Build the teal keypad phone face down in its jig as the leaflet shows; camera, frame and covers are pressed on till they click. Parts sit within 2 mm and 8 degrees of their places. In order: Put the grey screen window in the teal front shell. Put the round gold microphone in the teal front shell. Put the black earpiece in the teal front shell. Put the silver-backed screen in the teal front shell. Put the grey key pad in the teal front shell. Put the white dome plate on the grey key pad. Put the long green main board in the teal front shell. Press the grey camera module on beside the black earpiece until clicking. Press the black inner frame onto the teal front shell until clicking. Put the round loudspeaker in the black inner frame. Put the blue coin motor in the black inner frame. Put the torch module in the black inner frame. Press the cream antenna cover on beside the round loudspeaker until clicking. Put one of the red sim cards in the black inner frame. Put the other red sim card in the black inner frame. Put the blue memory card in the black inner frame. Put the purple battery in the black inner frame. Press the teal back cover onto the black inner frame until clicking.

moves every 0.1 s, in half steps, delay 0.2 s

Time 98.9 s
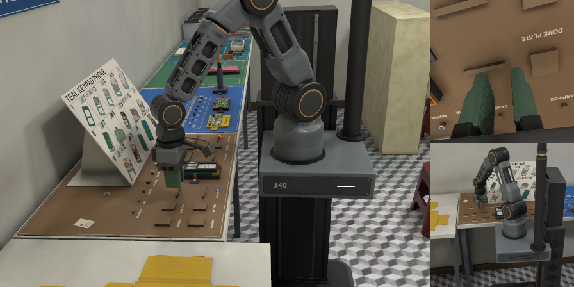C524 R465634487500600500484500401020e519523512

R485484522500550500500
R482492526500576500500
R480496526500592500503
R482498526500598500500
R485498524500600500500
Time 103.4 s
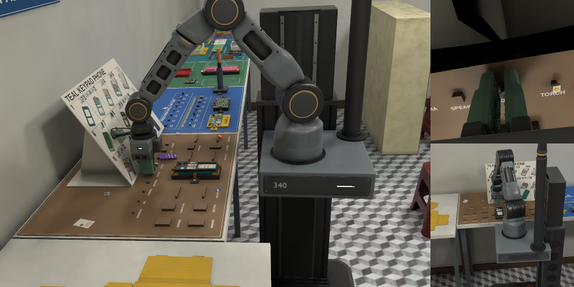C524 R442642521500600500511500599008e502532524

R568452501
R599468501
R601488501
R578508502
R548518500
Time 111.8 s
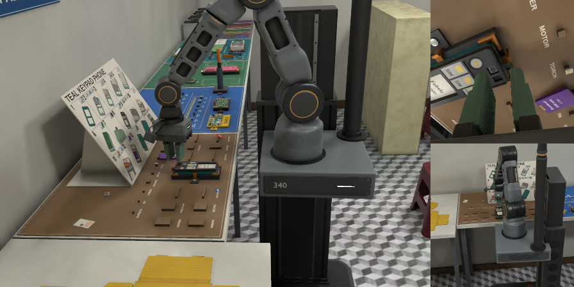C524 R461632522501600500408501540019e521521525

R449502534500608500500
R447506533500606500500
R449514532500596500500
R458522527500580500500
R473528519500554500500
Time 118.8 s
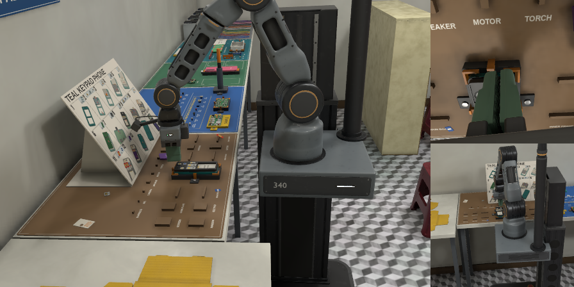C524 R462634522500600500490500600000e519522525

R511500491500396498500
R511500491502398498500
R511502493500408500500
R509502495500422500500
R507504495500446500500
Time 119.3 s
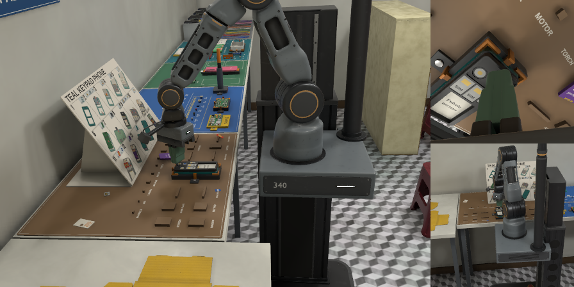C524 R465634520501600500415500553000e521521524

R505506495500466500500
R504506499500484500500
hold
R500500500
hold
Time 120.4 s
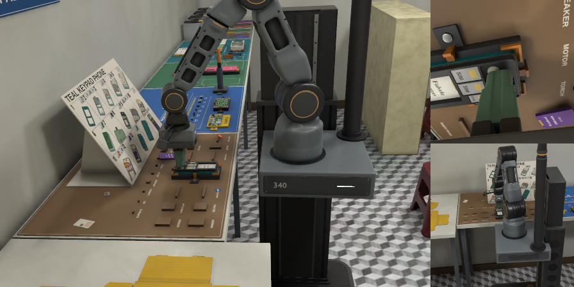C524 R466636519500600500401500511000e520521524

R498504500
hold
R496502501
R494502501
hold
R496502501
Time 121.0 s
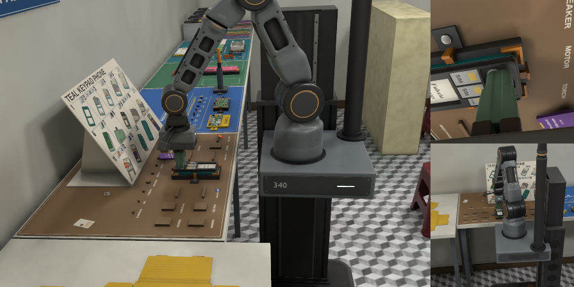C524 R467637519500600500401500511000e519522524

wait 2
R498504502
R498506502
R498508502
R498506500
R498498498
R501488494
R503480490
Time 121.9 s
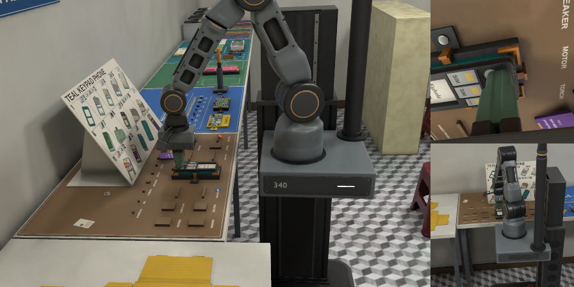C524 R466637519500600500401500511000e519522524

R505480491500500500524
R503488494
hold
hold
hold
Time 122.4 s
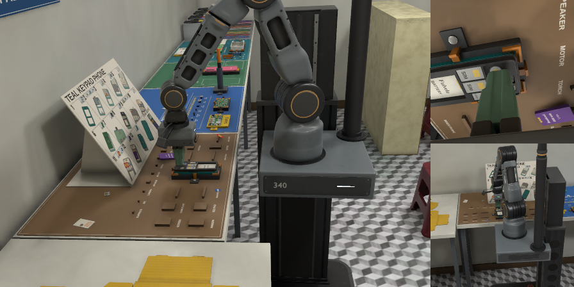C524 R466634517500600500401500511000e522521523

hold
hold
hold
hold
hold
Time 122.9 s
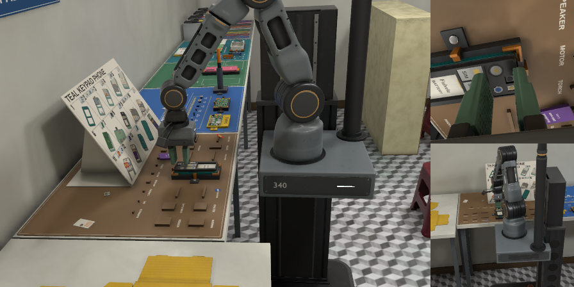C524 R466634517500600500401500511024e522520523

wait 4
R493484493500500500532
R483468479500502500500
R456470450500506500500
R432484420500508500500
R416494404500510500500
R410498403500514500500
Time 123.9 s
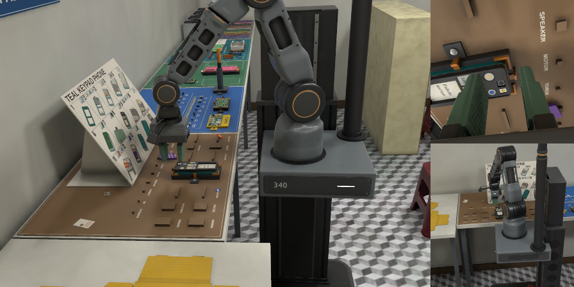C524 R460629511500600500401500514039e522520522

R406500405500516502500
R404502406498516502500
R401500408498514500500
R401502410500514500500
R401508410500514502500
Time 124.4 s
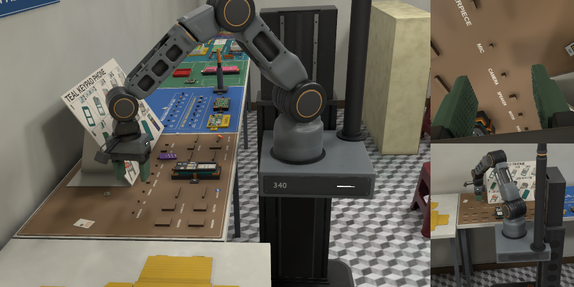C524 R436628486500600500404500526056e505531511

R407516415500514502500
R422532431498510502500
R440546450498508502500
R467548473
R487540492
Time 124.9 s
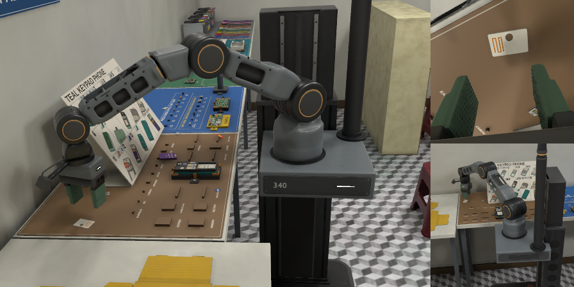C524 R413633465501600500407500536056e488554499

R498522500
R500508502500502500500
hold
R500500500500500500500
hold
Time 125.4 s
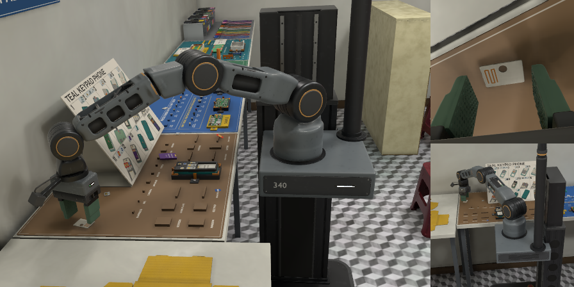C524 R411639463500600500408500539056e484564496

hold
R500514502
R500528502
R500530502
R500518500
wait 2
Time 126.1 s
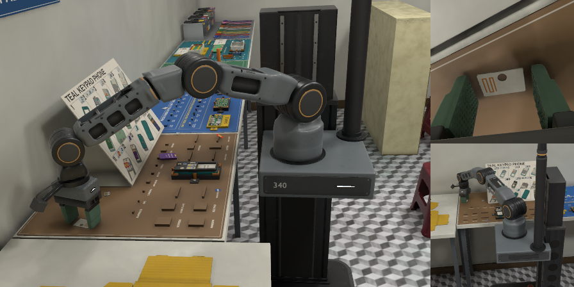C524 R410644463500600500408500538056e483566496

hold
hold
hold
R500504500500500500486
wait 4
R500504500500500500497
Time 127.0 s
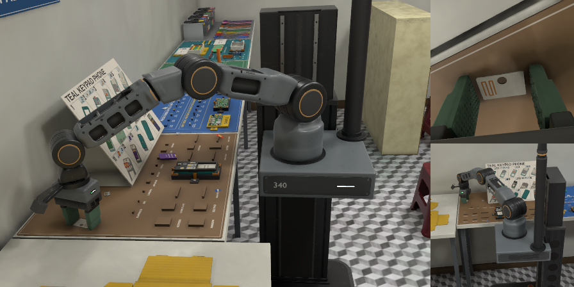C524 R410644463500600500408500538048e483566496

R500492500
R502474500
R509446507
R525422524
R546424547
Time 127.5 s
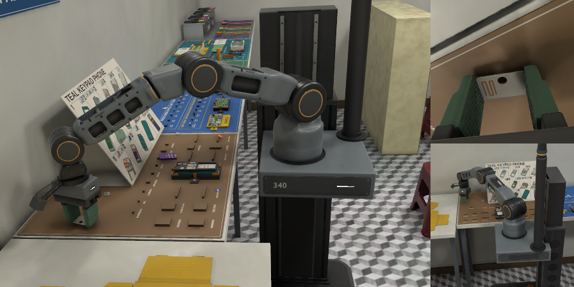C524 R411641463500600500408500538043e484565496

R569452570
R584480584500508500500
R589494589500522500500
R589500589500544498500
R591502591500568498500
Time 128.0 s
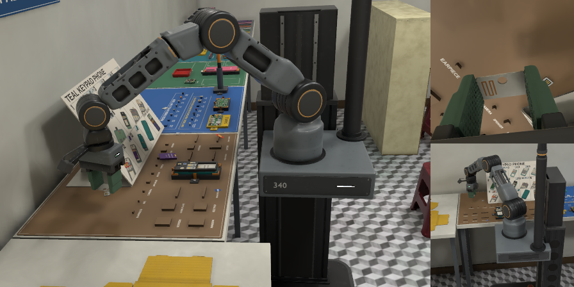C524 R426628479500600500409500542043e495542505

R589500591500584498500
R591500591500594498500
R589502589500594498500
R587504588502592498500
R580510579502580500500
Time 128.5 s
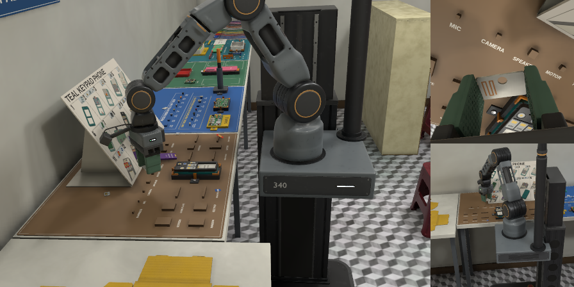C524 R450628502500600499455501589043e512526517

R566520565500562500500
R544530544500542498500
R519532521500522498500
R505526507
hold
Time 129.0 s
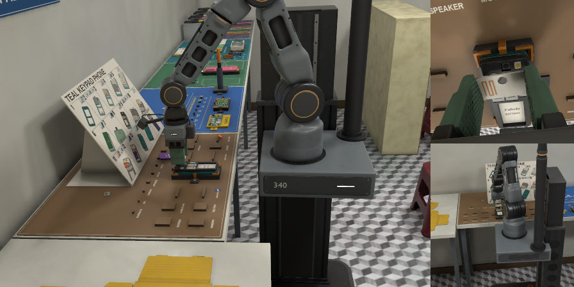C524 R467633518500600499510501600043e524520524

hold
R498500498
hold
hold
hold
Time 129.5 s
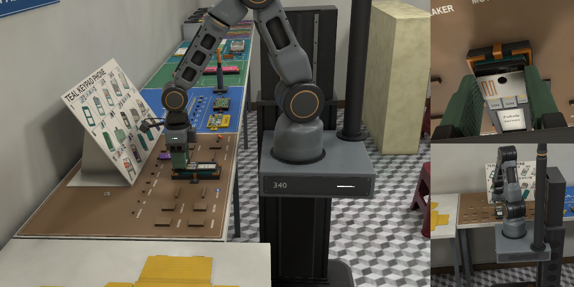C524 R467635519500600500511500599043e521521524

R500504500
R500508500
hold
hold
hold
hold
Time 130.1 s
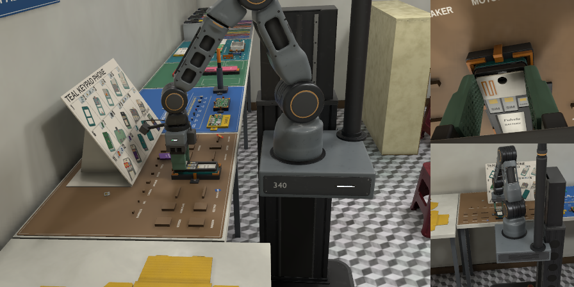C524 R467636519500600500511500599043e520521524

hold
R500500500500502500505
hold
R500500500500500500500
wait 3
R500494500
